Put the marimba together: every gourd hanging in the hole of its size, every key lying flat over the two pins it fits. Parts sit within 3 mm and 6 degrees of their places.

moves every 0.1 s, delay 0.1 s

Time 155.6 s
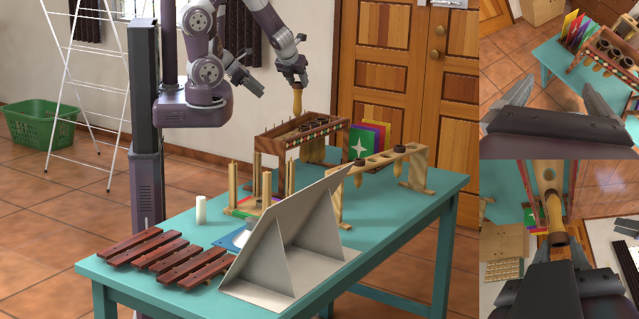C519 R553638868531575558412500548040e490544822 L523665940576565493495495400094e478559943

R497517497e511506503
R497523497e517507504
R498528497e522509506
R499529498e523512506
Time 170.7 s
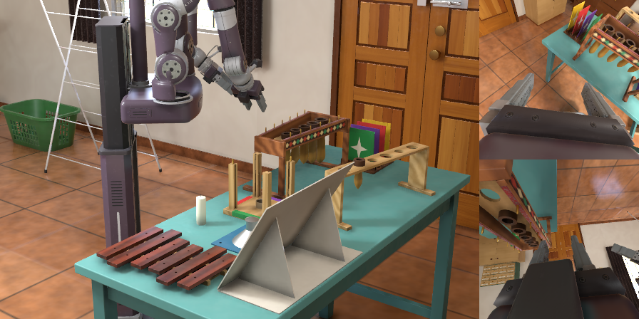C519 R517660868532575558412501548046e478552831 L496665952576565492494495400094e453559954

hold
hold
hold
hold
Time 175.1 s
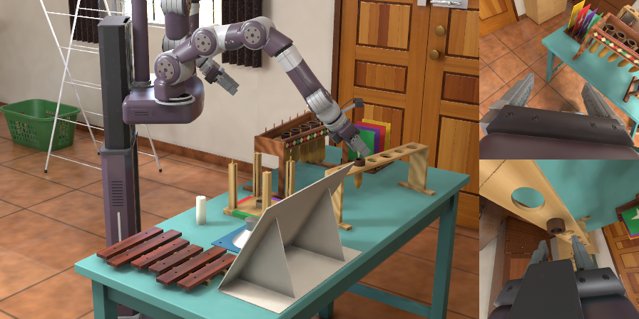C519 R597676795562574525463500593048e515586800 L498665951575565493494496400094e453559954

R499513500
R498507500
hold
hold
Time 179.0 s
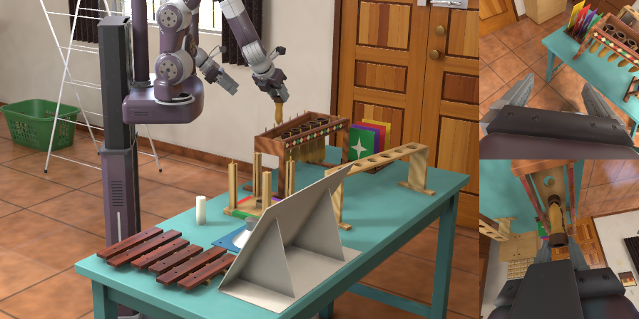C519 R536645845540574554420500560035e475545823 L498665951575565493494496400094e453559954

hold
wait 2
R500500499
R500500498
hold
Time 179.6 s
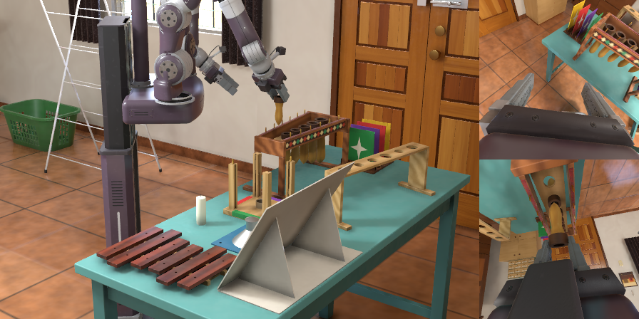C519 R536645846540574554420500560035e475545823 L498665951575565493494496400094e453559954

hold
hold
R498509498
R497520497e516509494
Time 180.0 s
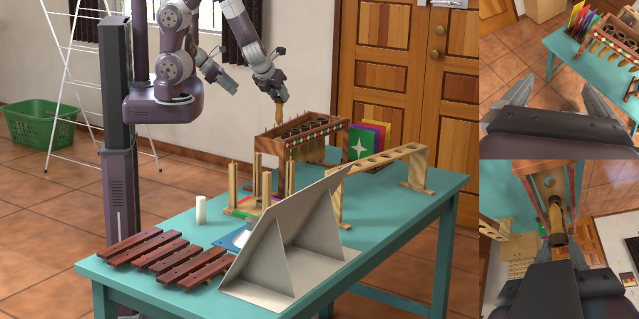C519 R536645845540574554420500560035e475545823 L498665951575565493494496400094e453559954

R498527496500501499500e522513493
R498529497
R498529498
R498530499
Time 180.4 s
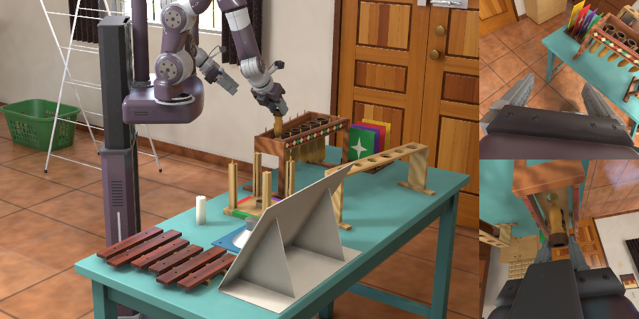C519 R536658844541574554420500560035e484551820 L498665951575565493495496400094e453559954

R499531499
R499531499
R499530500
R499526500
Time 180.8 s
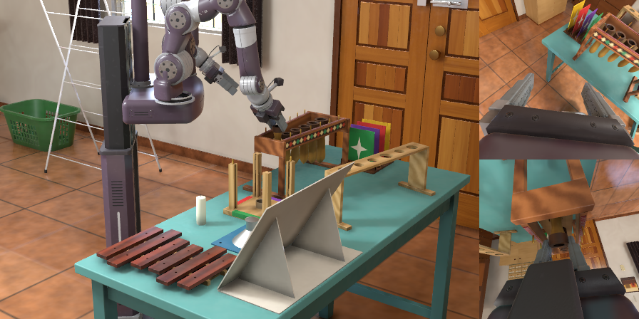C519 R536672844541574554420500560035e493561817 L498665951575565493494496400094e453559954

R499518500
R499512499500500500510
R499505499500500500509
R499501500
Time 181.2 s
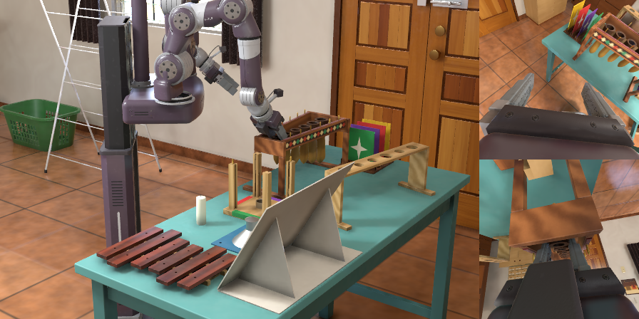C519 R536680844541574554420500560045e498569816 L498665951575565493494496400094e453559954

hold
hold
hold
R500489499
R500476499
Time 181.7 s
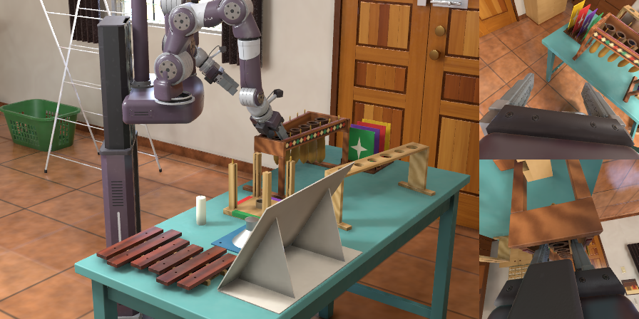C519 R535680844541574553420500561044e498569816 L498665951575565493494496400094e453559954

R500462500
R499452500
R499451496499500499500
R497456489497501497500
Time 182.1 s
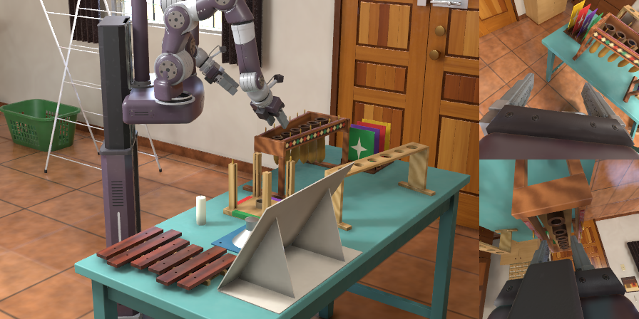C519 R535664844541574553421501561044e489557818 L498665951575565493494496400094e453559954

R492468474492503494500
R488478458486505491500
R484489449481507492500
R481496445479508495500
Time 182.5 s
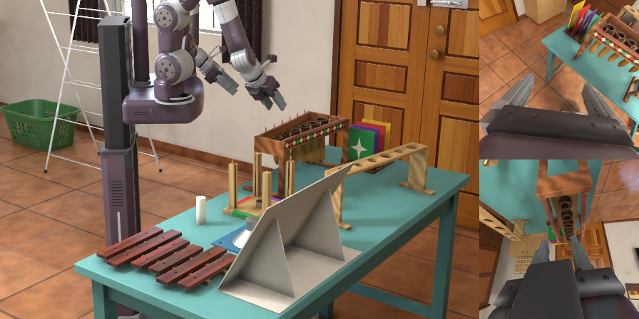C519 R532649832551576541425516564044e471546820 L498665951575565493494496400094e453559954

R479500444478508499500e475495505
R477502445478508503503e481495504
R475502445479508506500e485496504
R473502446480508509500e489497503
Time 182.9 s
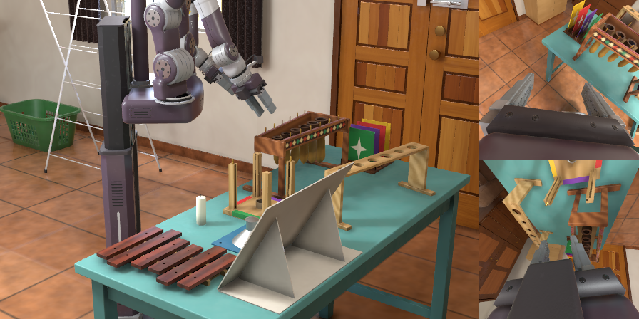C519 R523649809557582510433538564045e459543822 L497665951575565493494496400094e453559954

R470501447481507511500e494496500 Le500500499
R468501448483507511500
R466501450485507512500
R464500452486507512500
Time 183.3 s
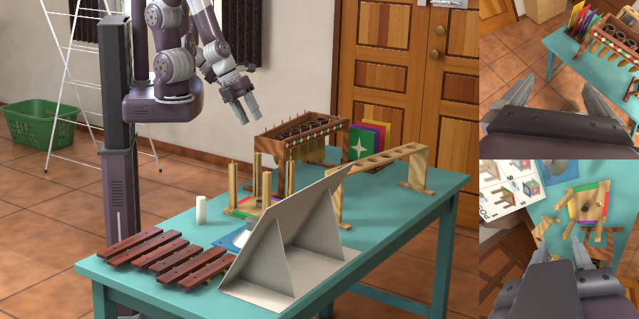C519 R510649786545588482434546559047e456542822 L497665951575565493494496400094e453559954

R462500453486506512500
R460500455486506513500
R458499458486506514500
R456499459486505514500
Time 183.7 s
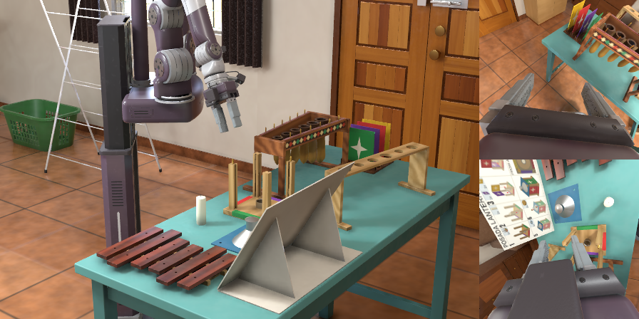C519 R494650765527588462431545556047e455542820 L497665951575565493494496400094e453559954

R454499461487505516500
R452499463488506518503
R451502464490506520500
R451507467493505522500
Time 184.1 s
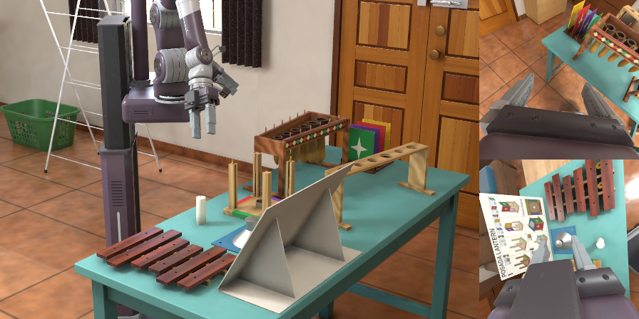C519 R474649748504583445425539554047e455545816 L497665951575565493494496400094e453559954

R452513470496505522500
R454520473499505521500
R458528477502504519500
R464535482504503516500
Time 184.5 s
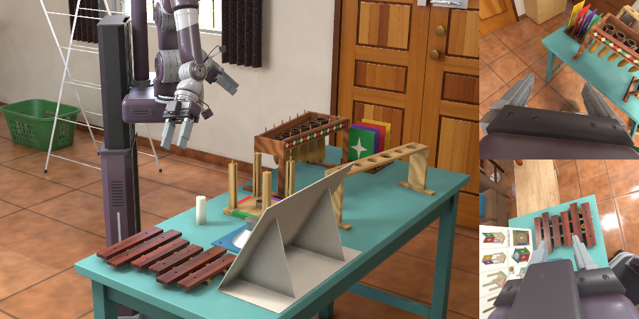C519 R453655735475577441420518557050e458550800 L497665951575565493494496400094e453559954

R473543487504502512500
R482549492503501508500
R491553497
R497554500500500502500
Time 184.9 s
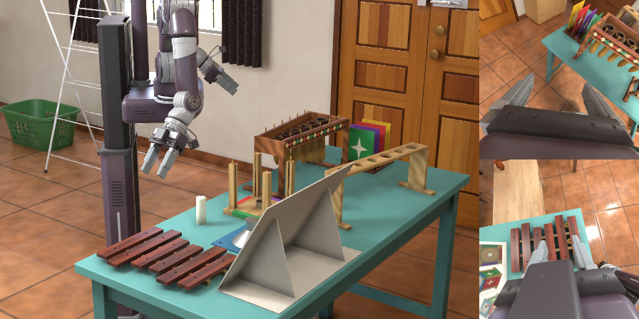C519 R441674728460575447421500561050e459565781 L497665951575565493494496400094e453559954

R499554501
R500551501
R500541502
R501529502
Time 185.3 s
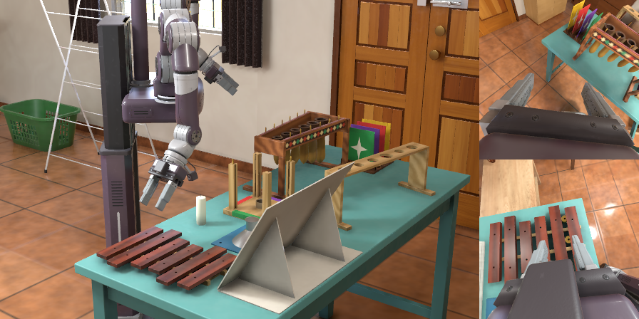C519 R440697728458574448421498561050e462586770 L497665951575565493494496400094e453559954

R501515502
hold
hold
hold
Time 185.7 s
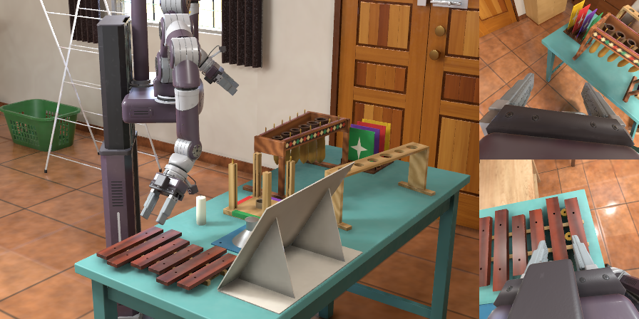C519 R440705728458574447421499561050e462594768 L497665951575565493494496400094e453559954

hold
hold
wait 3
R498505496
R495512490500500499497
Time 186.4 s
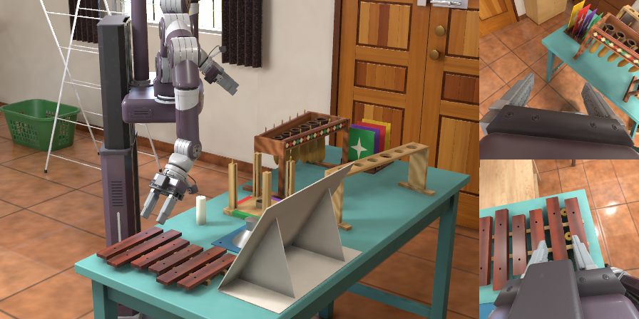C519 R440705728459574447421499561050e462594768 L497665951575565493494496400094e453559954

R492518485
R491522483
R493521485499500499500
R495518491
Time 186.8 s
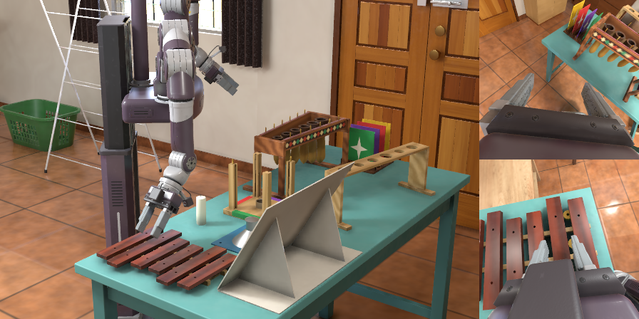C519 R436714721459574447421499561047e459602764 L497665951575565493494496400094e453559954

R496516495
R497513497
R499508498
R500502500
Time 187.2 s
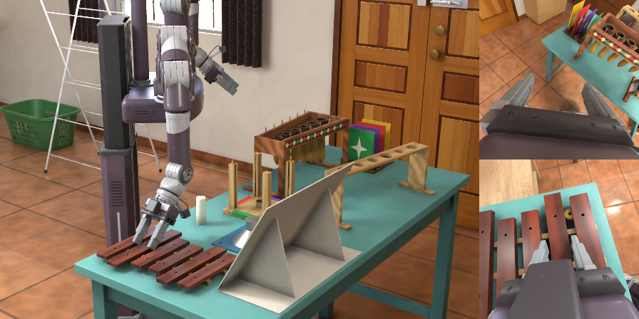C519 R434721718459574447421500561047e457610762 L497665951575565493494496400094e453559954

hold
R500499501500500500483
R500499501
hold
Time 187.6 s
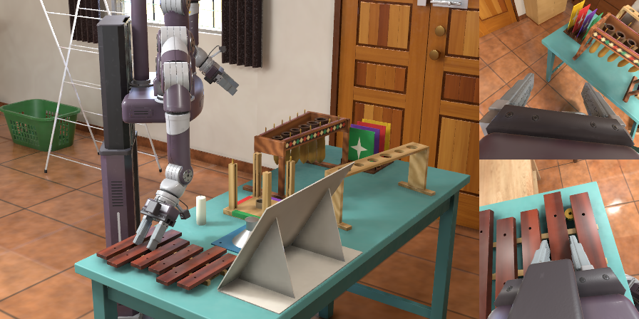C519 R434721718459574447421500561039e457611762 L497665951575565493494496400094e453559954

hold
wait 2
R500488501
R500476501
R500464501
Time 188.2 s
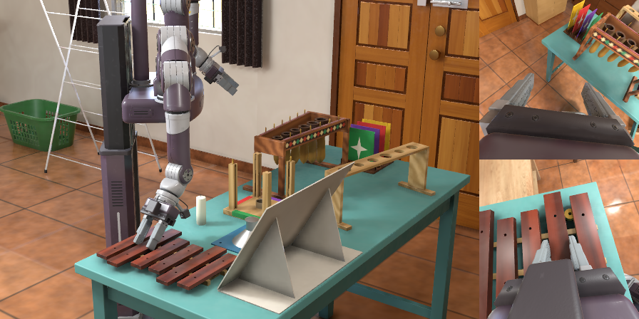C519 R434720718460574447421500561039e457609762 L497665951575565493494496400094e453559954

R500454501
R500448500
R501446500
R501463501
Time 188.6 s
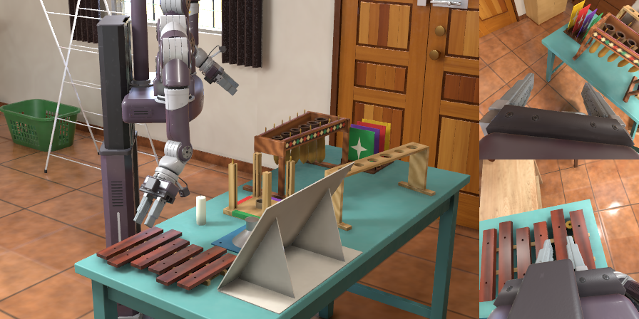C519 R435701718460574447420501561030e456591766 L497665951575565493495496400094e453559954

hold
hold
R501501500500500500505
R503506504
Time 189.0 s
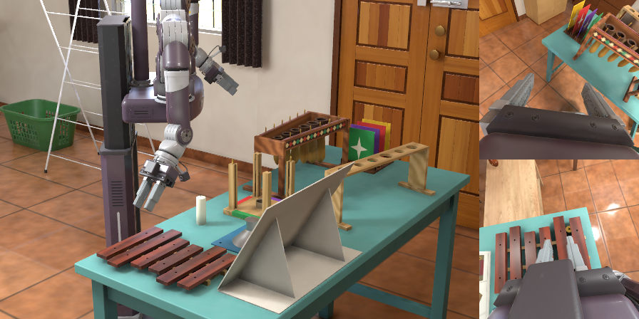C519 R435692718460575447421500561030e456583769 L497665951575565493494496400094e453559954

R506513509500500500510
R509522513
R512529515500500501505
R511525513
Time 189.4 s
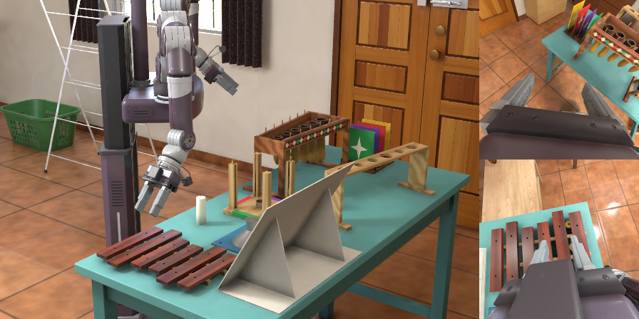C519 R437698722460575447421500561045e458588768 L497665951575565493494496400094e453559954

R508517509
R504509506
hold
hold
